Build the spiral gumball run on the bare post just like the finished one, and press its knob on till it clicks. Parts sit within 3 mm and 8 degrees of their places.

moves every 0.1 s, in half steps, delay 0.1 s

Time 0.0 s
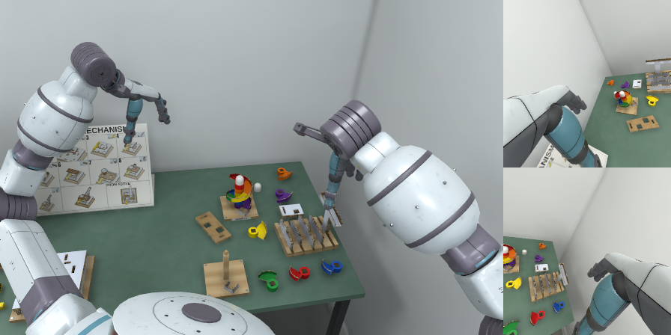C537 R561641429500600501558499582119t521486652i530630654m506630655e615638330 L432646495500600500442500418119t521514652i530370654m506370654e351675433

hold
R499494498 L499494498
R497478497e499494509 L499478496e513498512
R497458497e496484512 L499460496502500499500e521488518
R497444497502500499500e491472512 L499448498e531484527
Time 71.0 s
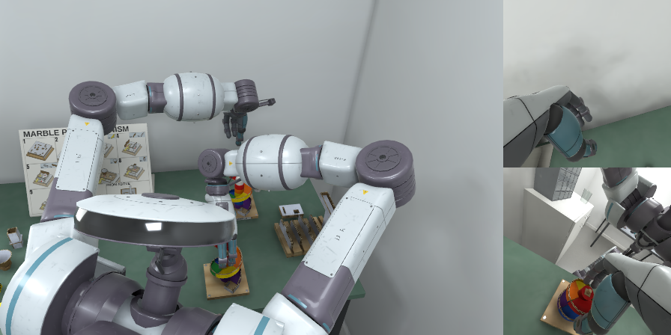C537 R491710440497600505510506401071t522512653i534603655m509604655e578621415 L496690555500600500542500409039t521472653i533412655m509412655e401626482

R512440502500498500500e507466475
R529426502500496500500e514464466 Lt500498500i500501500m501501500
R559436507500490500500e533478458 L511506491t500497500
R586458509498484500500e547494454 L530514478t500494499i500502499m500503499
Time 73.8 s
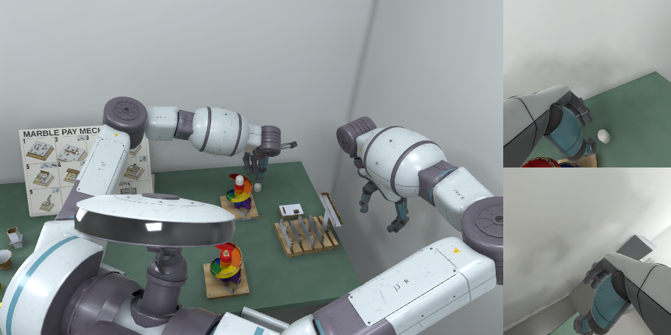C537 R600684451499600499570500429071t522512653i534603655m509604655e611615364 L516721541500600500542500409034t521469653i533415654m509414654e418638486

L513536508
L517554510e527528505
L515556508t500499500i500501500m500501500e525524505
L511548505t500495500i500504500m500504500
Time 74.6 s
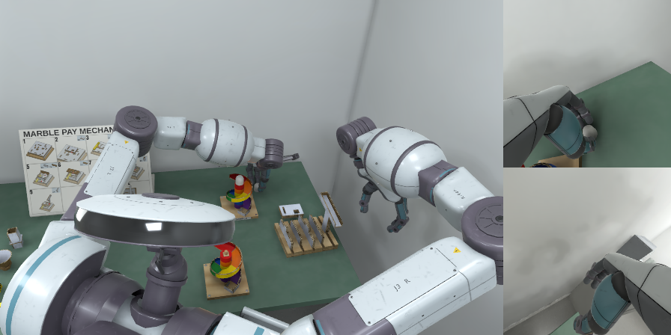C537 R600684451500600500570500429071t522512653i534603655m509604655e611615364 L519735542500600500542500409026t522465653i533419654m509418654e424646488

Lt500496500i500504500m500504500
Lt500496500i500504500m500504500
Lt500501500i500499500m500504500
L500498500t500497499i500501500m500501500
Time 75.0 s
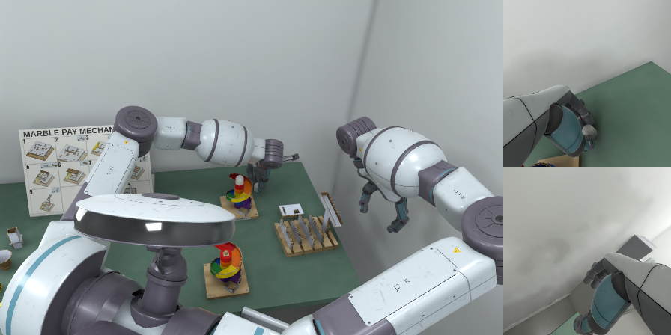C537 R600684451500600500570500429071t522512653i534603655m509604655e611615364 L519735542500600500542500409019t522462653i533423655m509423654e424646488

L500488500t501492498i500503499m500501499
L500472500t501490498m500502499
L500454500t500494499m500502499
L500444500t500494498m500503498e497470494
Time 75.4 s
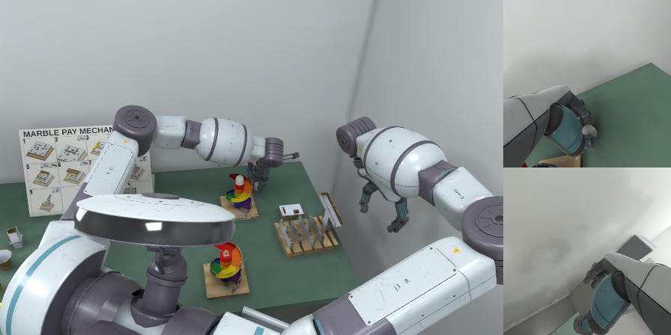C537 R600685451500600500570500429071t522512653i534603655m509604655e611615364 L519733542500600500542500409017t522461653i534423655m509423654e423645488

L500452500e499470494
L500474500t501492498i499505499m500504499
hold
hold
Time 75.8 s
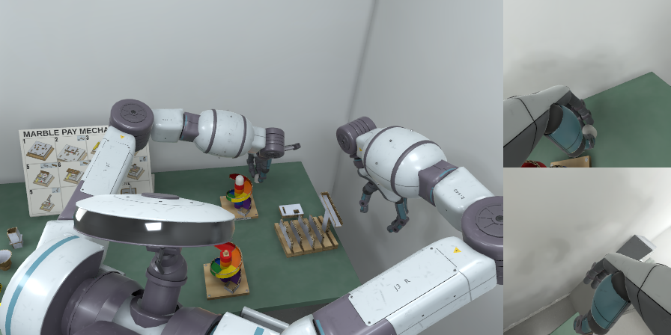C537 R600684451500600500570500429071t522512653i534603655m509604655e611615364 L519723542500600500542500409017t522460653i534423655m509423654e422640487

Lt501491498i499505498m499504498
L500496500
L500476498
L500450496t501490498i499505499m500504499
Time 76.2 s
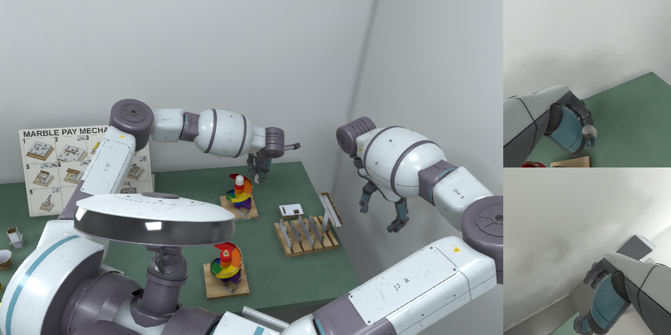C537 R600685451500600500570500429071t522512653i534603655m509604655e611615364 L519724543500600500542500409016t522461653i534424654m509424654e422640487

L500416496e493456489
L499392492i499506499e490446485
L498378486t501490497i499507498m500505498e486440482
L495384474e486442482
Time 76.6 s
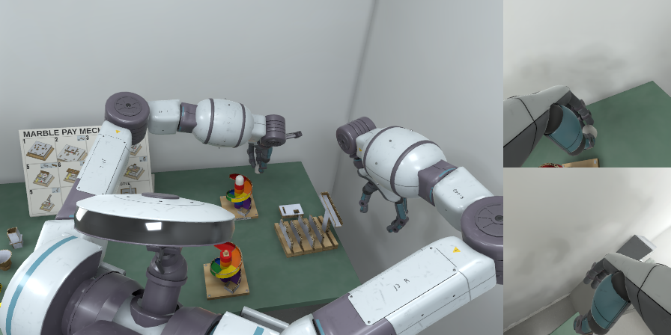C537 R600685451500600499570500429071t522512653i534603655m509604655e611615364 L519709542500600500542500409016t522460653i534423655m509424654e421632485

L487408447t501489497e476448483
L480440418e464456484
L474472390e454468488
L470490375e458474489
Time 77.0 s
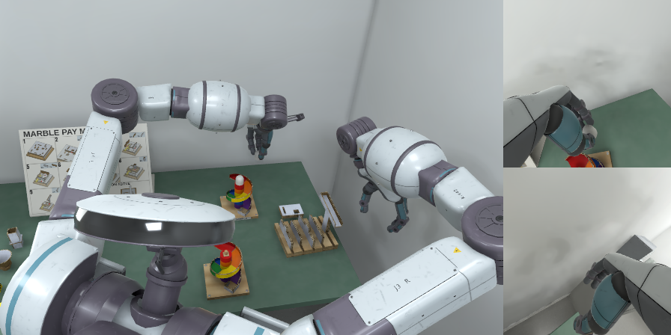C537 R600685451500600500570500429071t522512653i534603655m509604655e611615364 L516690532500600500542500409016t522460653i534424655m509424654e415622481

L467500367e462476489
L467502365e468476488
L467500365e476474487
L467502363e485480490
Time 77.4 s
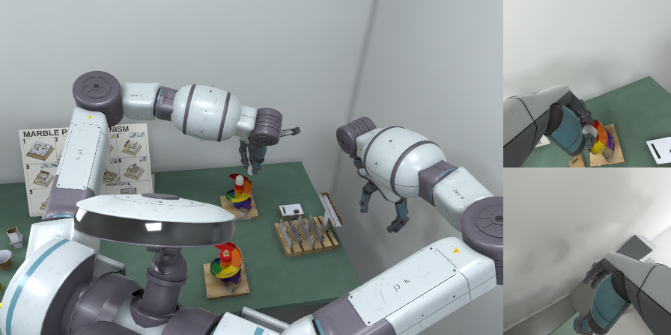C537 R600684451500600499570500429071t522512653i534603655m509604655e611615364 L510688506501600501542501409016t522460653i534424655m509424654e407616479

L469502363e491478489
L467506365496500502500e499480490
L469510367e509478489
L469516367e517482492
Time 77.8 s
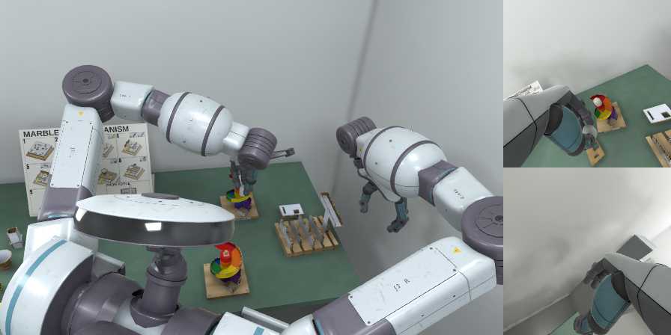C537 R600684451500600499570500429071t522512653i534603655m509604655e611615364 L503689479501600501542501409016t522460653i534424655m509424654e404612476

L469526367e529484492
L467532369e539486493
L471536383e548490494
L477536400e552492495
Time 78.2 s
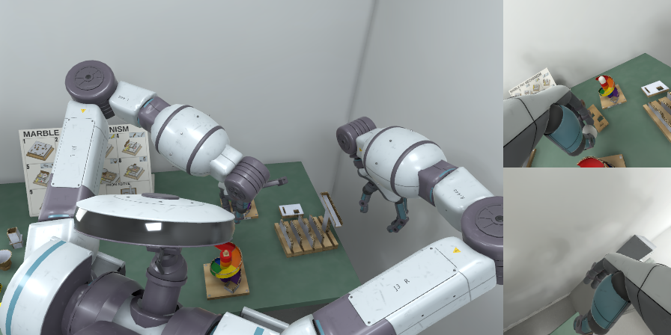C537 R600684451500600499570500429071t522512653i534603655m509604655e611615364 L496693452501600501542501409016t522460653i534424655m509424654e409608474

L483530428
L488520451
L495512474
hold
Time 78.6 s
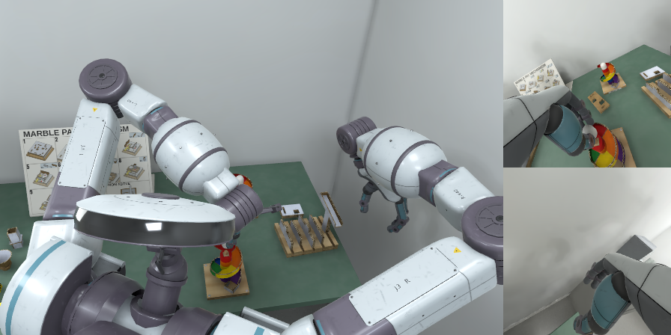C537 R600684451500600500570500429071t522512653i534603655m509604655e611615364 L492699437500600501542501409016t522460653i534424655m509424654e418606473

hold
hold
L500508498502500502500
L500514496
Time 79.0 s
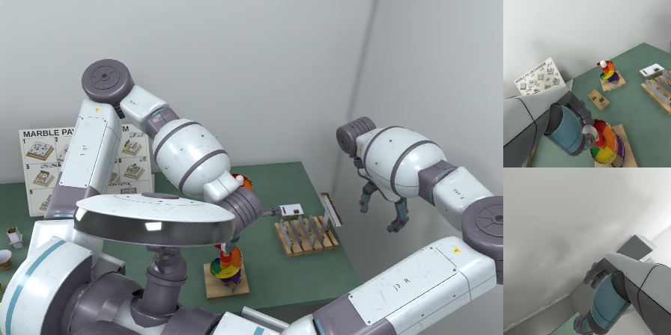C537 R600684451500600500570500429071t522512653i534603655m509604655e611615364 L492699435500600500542500409016t522460653i534424655m509424654e419607473

L501516496
L502516498502500500500
L500514498
L498514500
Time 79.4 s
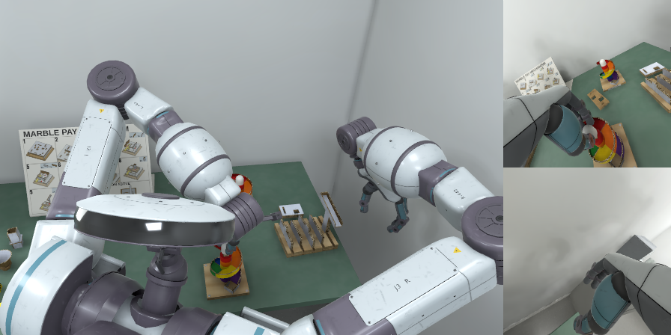C537 R600684451500600500570500429071t522512653i534603655m509604655e611615364 L492702435499600502542502409016t522460653i534424655m509424654e422608474

L500508500
hold
hold
hold
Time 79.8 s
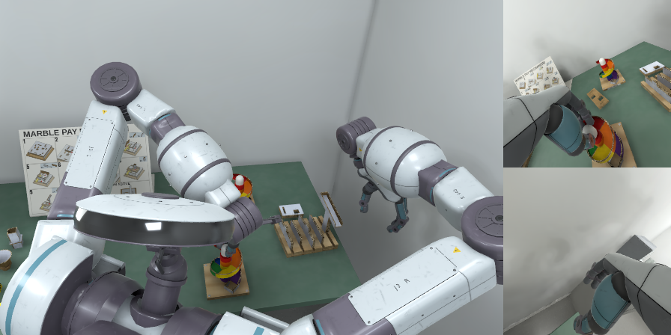C537 R600684451500600500570500429071t522512653i534603655m509604655e611615364 L492704435500600502542502409016t522460653i534424655m509424654e423608474

L500504500t502481494i498510497m500508497
L500508500t504472489i497515494m499513494
L500514500t504471489
L500518500t504471489i497516494m499514494
L500524500
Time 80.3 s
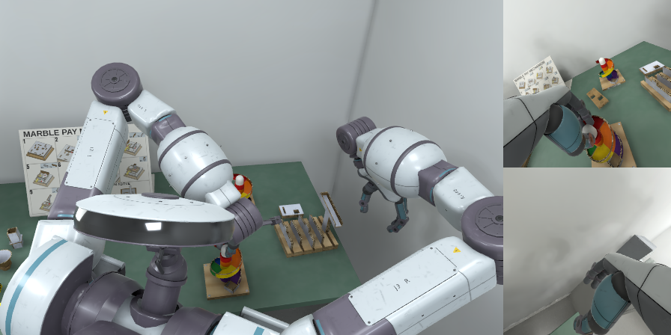C537 R600684451500600500570500429071t522512653i534603655m509604655e611615364 L492705435500600502542502409014t522459653i534424654m509424654e423609474

L500528500t503471489i498515495
L500530500
hold
hold
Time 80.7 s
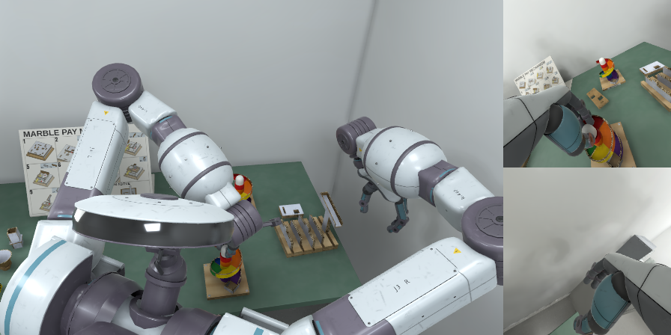C537 R600684451500600500570500429071t522512653i534603655m509604655e611615364 L492705435500600503542503409014t522459653i534424654m509424654e424609475

L500520502t503475491i497514496m499513495
L500512502t502477492i497512496m499512495
L500504502t502479493i498512497m500511496
L498496500t502480494i498511497m500510496
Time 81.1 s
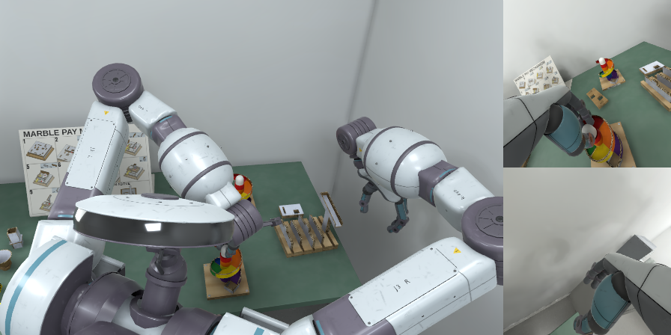C537 R600684451500600500570500429071t522512653i534603655m509604655e611615364 L493705435500600503542503409015t521459653i534424654m508424654e424609475

L498496500t502481494
Lt502481494i498510497
L500498500t502481494m500509496
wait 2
Lt501491497i499505498m500504498
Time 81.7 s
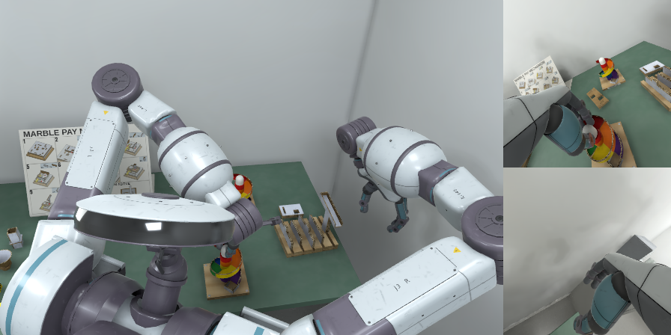C537 R600684451500600500570500429071t522512653i534603655m509604655e611615364 L492705435499600502542502409016t522460653i534424655m509424654e423609475

L500500500t499500500i499500500m499500500
Lt500501500i500499500m500499500
Lm500499500
Lt500500499i500499500m500499500
L500498500t500501500i500499500m500499500
L500482500t500505500i500495500m500495500
L498460500t500509500i499490499m500491500e480474486
L492430501t500510500i499490500m500489500e459458479
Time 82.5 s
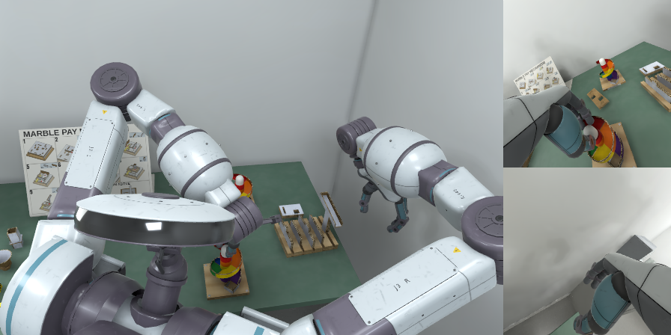C537 R600685451500600500570500429071t522512653i534603655m509604655e611615364 L492703435499600502542502409024t522464653i535420655m509420655e423609474

L484408500t500511500i499490500m500489500
L468398502t500510500i500491500m500490500
L452402504t500510500i500491500m500491500
L446414505
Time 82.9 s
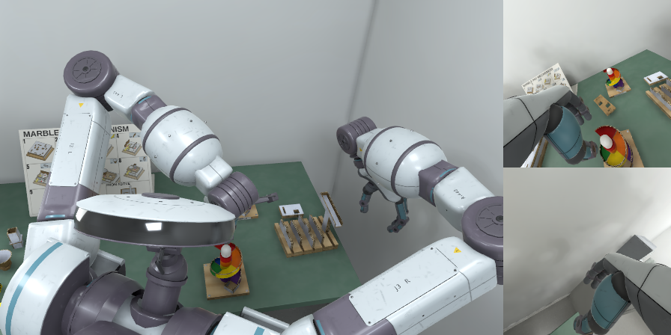C537 R600684451500600500570500429071t522512653i534603655m509604655e611615364 L488684435500600502542502409051t521477653i534407655m509406655e412600470

L450430504
L464450503
L476468503
L488484501
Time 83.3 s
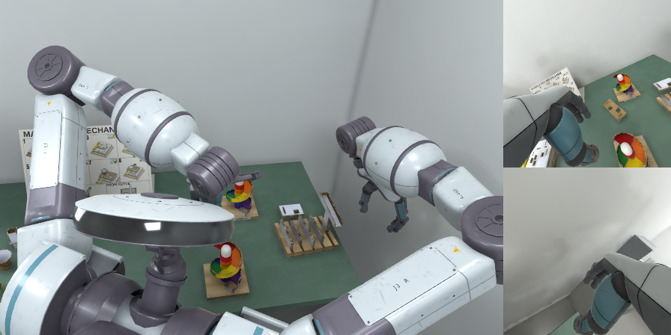C537 R600684451500600500570500429071t522512653i534603655m509604655e611615364 L479671436500600502542502409060t521482653i534402655m509402655e395596466

hold
hold
hold
hold
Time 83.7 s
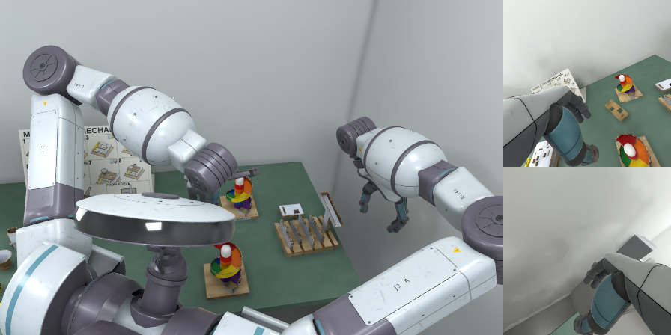C537 R600684451500600500570500429071t522512653i534603655m509604655e611615364 L478670436499600502542502409060t521482653i534402655m509402655e393596465

hold
hold
hold
hold
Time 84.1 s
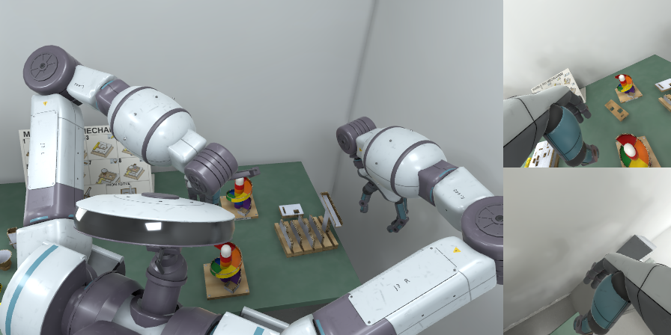C537 R600684451500600500570500429071t522512653i534603655m509604655e611615364 L478670436499600502542502409060t521482653i534402655m509402655e393596465

hold
hold
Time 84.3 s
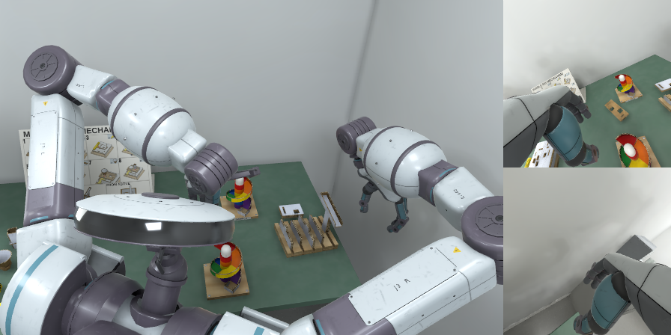C537 R600684451500600500570500429071t522512653i534603655m509604655e611615364 L478670436499600502542502409060t521482653i534402655m509402655e393596465

hold
hold
hold
hold
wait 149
done
